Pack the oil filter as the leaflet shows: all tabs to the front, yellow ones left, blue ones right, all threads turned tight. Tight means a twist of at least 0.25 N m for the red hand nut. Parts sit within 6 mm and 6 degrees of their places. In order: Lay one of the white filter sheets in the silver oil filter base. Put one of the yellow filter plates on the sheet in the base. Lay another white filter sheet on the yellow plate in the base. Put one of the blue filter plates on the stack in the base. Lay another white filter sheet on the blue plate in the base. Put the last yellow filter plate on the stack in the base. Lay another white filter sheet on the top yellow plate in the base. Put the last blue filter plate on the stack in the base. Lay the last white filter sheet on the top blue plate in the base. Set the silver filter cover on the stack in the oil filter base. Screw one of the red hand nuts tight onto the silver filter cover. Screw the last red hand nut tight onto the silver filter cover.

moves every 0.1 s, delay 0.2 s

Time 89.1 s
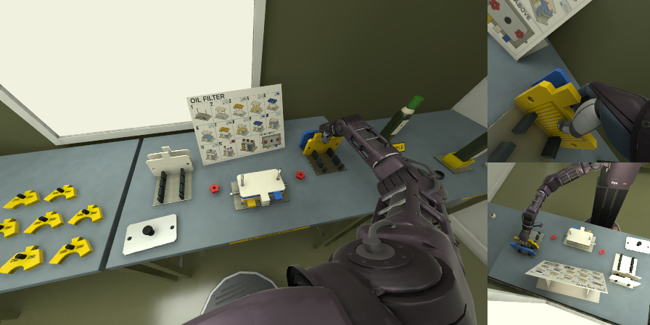C550 R592627387522597511479494598014t513525604i518552605m503551605r490551602l477552592e592579293 E480550

Rt500499500i500495500r500499500l500494500
Rt500506499i499497499m500497499r500498499l500498500
Rt502523491i499489495m501492497r500496498
Rt505536481i498482490m501488495r501494498
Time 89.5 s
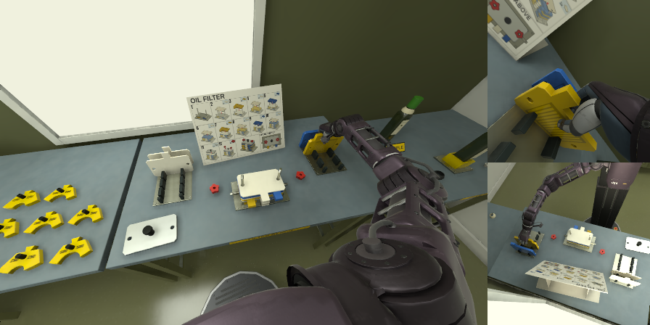C550 R592627387522597511479494598013t513524604i518549606m503551605r489549603l477545592e592579293 E480550

R499497498t506539477i499479489m501489495r501494497
R499492499i497479489m500488494r501493497l500498499
R498483499l500499500
R497473499501500500500i498478489
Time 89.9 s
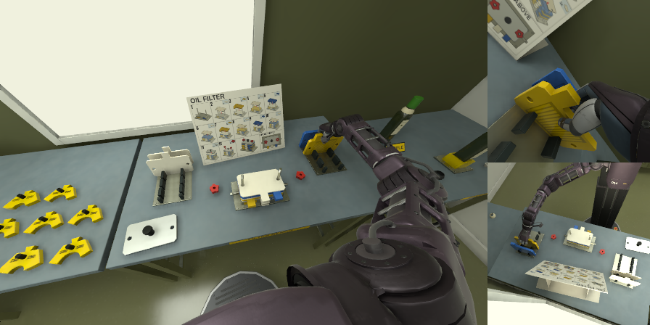C550 R592627386523597511479494598008t514528604i520548605m504548605r490548602l477546592e592579293 E480550

R491467498504500499500
R483466495507500498500
R472468491512500498500
R462471485517499498500t503536478i500475487r501497499
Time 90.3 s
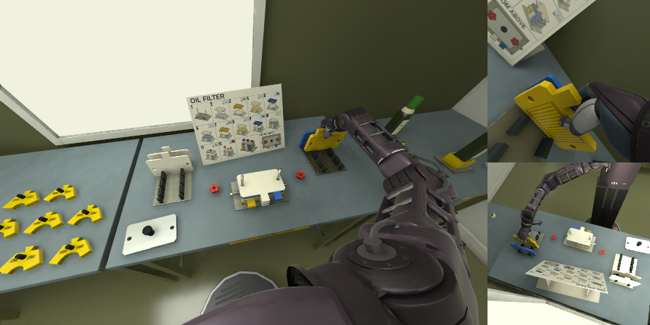C550 R590617387523596514479491597007t514529603i517549605m502548605r489547602l477545592e595575291 E480550

R456476480520498499500
R454479475521497500500
R454482473521497501500
R455485471522496502500
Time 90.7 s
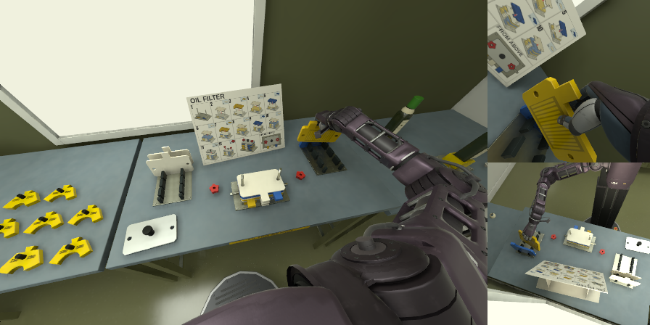C550 R576607382525590535477470593006t516529603i517550606m502547604r490545601l477545592e602571284 E480550

R457488470522496503500t501535479r500498499
R459490469522497503500
R461492468521498503500
R462495467522497503500t500535479e488545479
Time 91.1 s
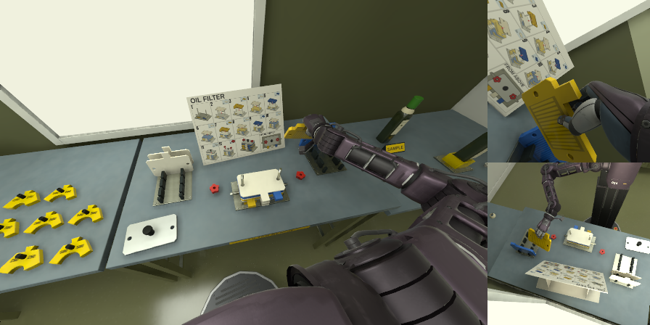C550 R559601371521577561474445579007t516529603i517550606m502547604r490545601l477545592e603577277 E480550

R464498467522497503500e484548475
R465501466522497503500e479550471
R466503465521498504500e474550467
R467505465521498504500e471547465
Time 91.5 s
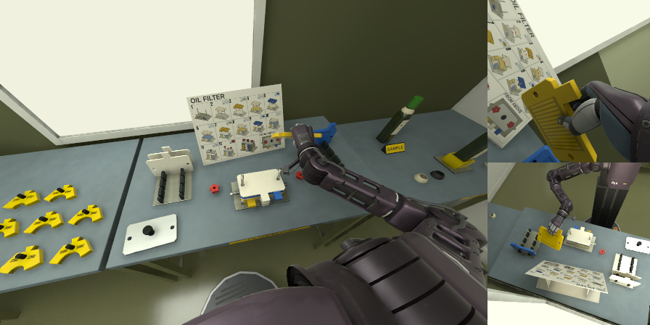C550 R545599360516557581475423559007t515529603i517550606m502547605r490545601l477545592e597595268 E480550

R468506465521498504500t499535479i499474486m502489494e470541464
R470509465522498504500e471533466
R470512464522497504500
R471514463521497504500
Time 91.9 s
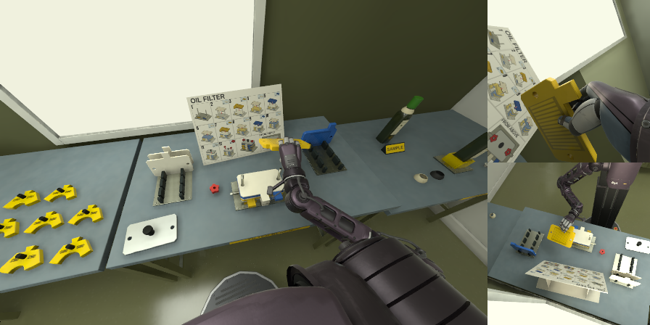C550 R533601346511534594479409535007t515529603i517550606m502547605r490546601l477545592e586612254 E480550

R472517462521497504500
R474517464521498505500
R477516468519498504500
R481513474515498503500e481511493
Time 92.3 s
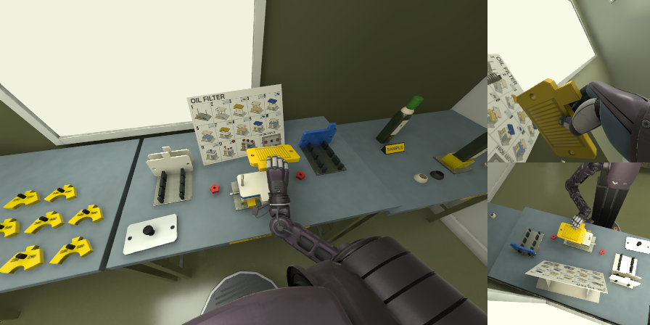C550 R522606332507507600484402508007t514529603i518550606m503548605r490547602l477545592e577619247 E480550

R488509483510498502500e485508492
R494505492t500535480m501487493
hold
hold
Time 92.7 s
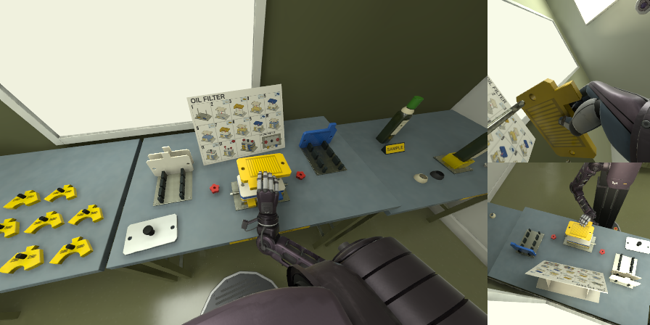C550 R516610323504489599488401490007t513529603i518550606m503548605r490547602l477545592e571622244 E480550

hold
hold
hold
R499500501
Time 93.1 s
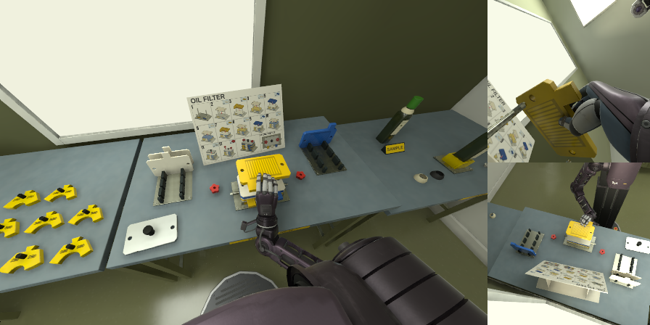C550 R516610323504489599488401490007t513529603i518549605m502548605r490547602l477545592e571622244 E480550

hold
hold
hold
Rt500535480m503486493l501501499
hold
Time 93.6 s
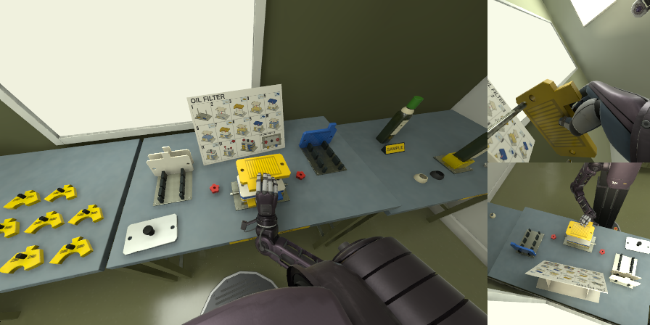C550 R516610323504489599488401490007t513529603i518549605m502548605r490547602l477545592e571622245 E480550

hold
Ri498477488m496485492r500494498
Rt503537480i498480489r500492497
Rt504537479
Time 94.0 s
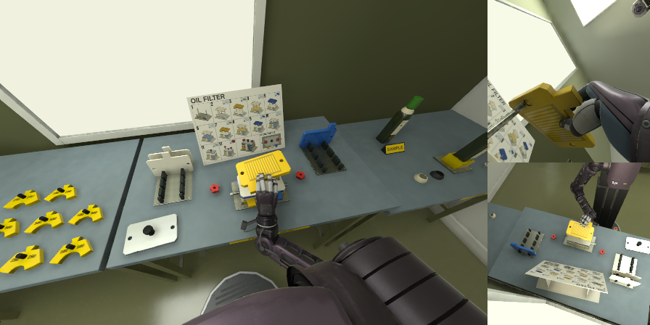C550 R516610323504489599488401490007t510527604i518546605m508547605r490549603l478546591e571622245 E480550

hold
hold
R499499500
hold
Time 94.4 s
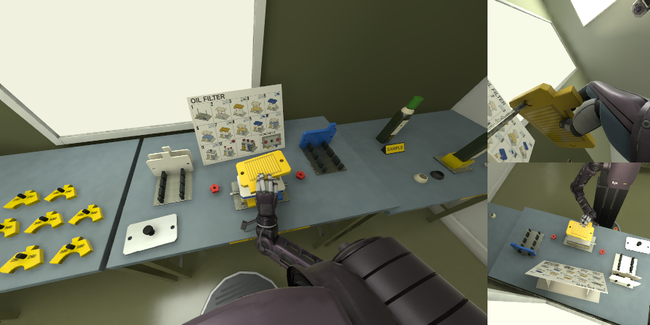C550 R516610323504489599488401490007t510527604i518546605m508547605r489549603l478546591e571622245 E480550

hold
R499500500500501502500
R499501500500501503500e492504494
R498502500500501506500e486506491
R498502500500502507500
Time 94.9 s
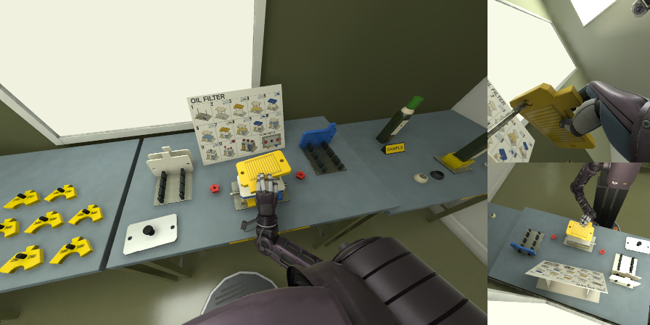C550 R516610323505489599490401490007t510527604i517546605m508547605r489549603l478546591e570623244 E480550

R498502500500502509500e483506491
R499502501499502509500
R499504500499502507500e484505490
R499505500499502505500e486504492
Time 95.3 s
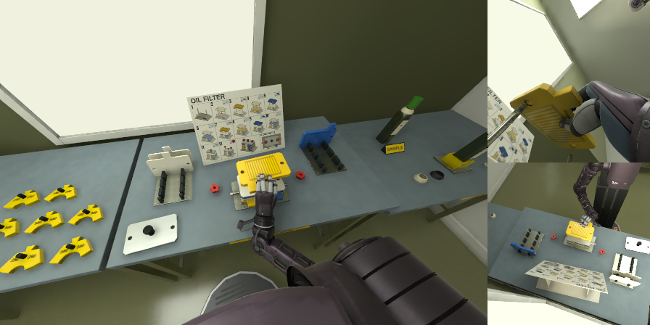C550 R515611323508490599499400490007t510527604i517546605m508547605r489549603l478546591e563625241 E480550

R499507500499501503500e488503492
R499508501e491502494
R498508501e492502494
R499506500499500500500e494501495
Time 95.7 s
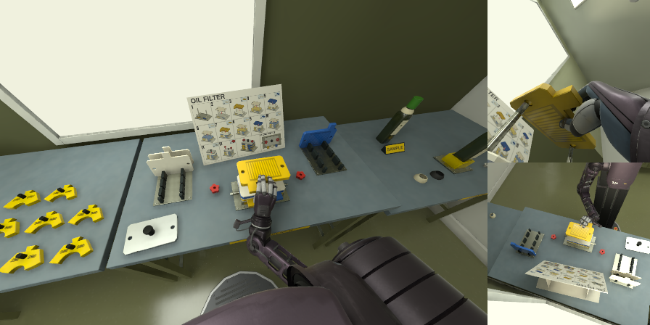C550 R516614324510493599506400492007t510527604i517546605m508547605r489549603l478546591e559626238 E480550

R499504500e496501496
hold
hold
hold
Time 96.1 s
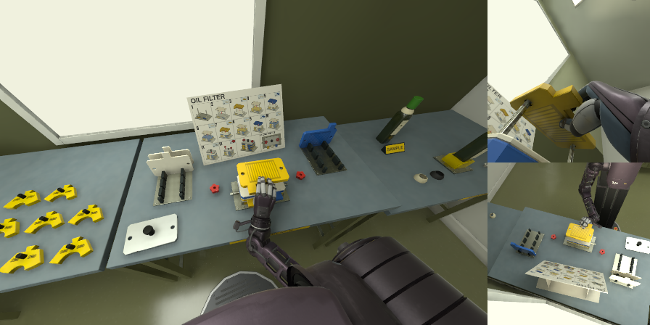C550 R516616324510494599506400493007t510527604i517546605m508547605r489549603l478546591e557627236 E480550

R499501500497500499500
R499504500494500498500
R499507500489500497500
R499509500486500497500
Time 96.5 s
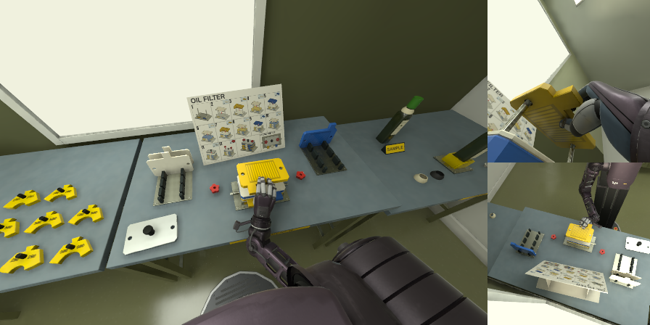C550 R516617324510498599505400497007t510527604i517546605m508547605r489549603l478546591e557626235 E480550

R499511500484499497500
R498511500484499496500e503496488
R499510500486500496500e505496493
R499508500487500497500e504497494
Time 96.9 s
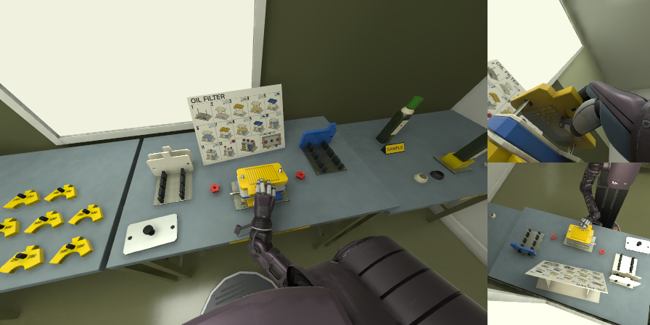C550 R516621324510517598501401517007t510527604i517546605m508547605r489548603l478546591e558625230 E480550

R499507500490500498500
R498506500492500498500
R498504500495500499500
R499502499
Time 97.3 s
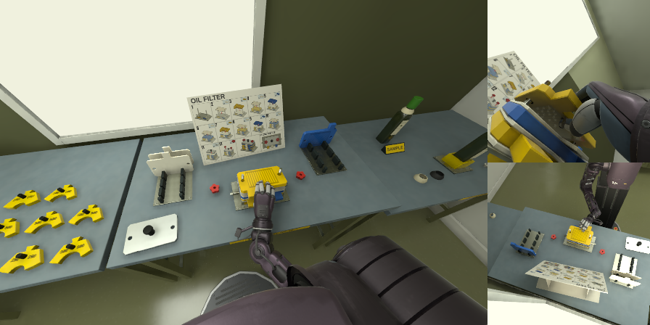C550 R515624324511530595498405530008t511526604i517546604m507547604r489547602l478546591e559625228 E480550

hold
hold
Rt502530486i499485493m498490495r501496499
Rt500511497i500495498m499496499r500499500
Rt500499500i499501500m500501500r500501500l500501500
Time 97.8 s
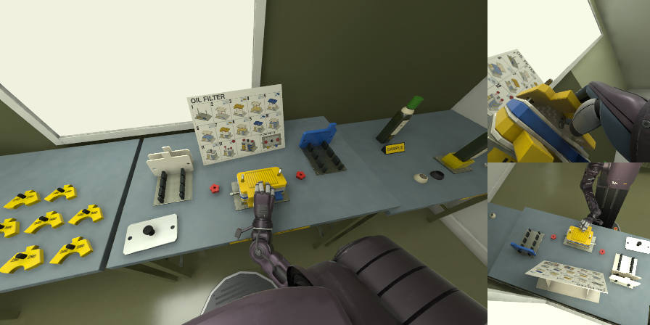C550 R515625324511532594498405532008t511526604i517546604m507547604r489546602l478546591e558624227 E480550

Rt499498499i497504500m500504500r500504500l500504500
Rt499497499i499506500m501506500r500505500l500506500
Rt500496500i500510501m499509501r500509500l500508501
R499500500t500498500m498508501r500508500l500508501
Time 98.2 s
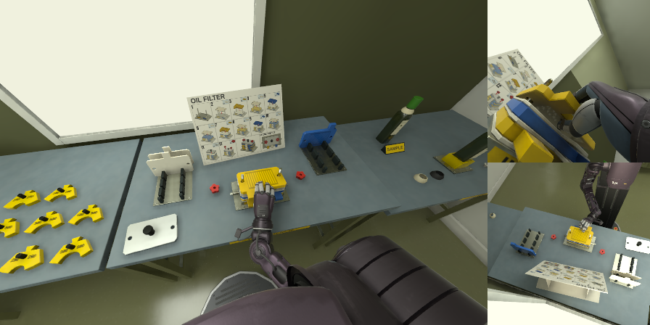C550 R515625324511532594497405533013t512522604i518548604m507548604r489548602l477548591e558624227 E480550

Rt501500500l499508500
Rt501501500m498502500
Rt501501500m498501500r500501500
R499500499t501501500l500501500
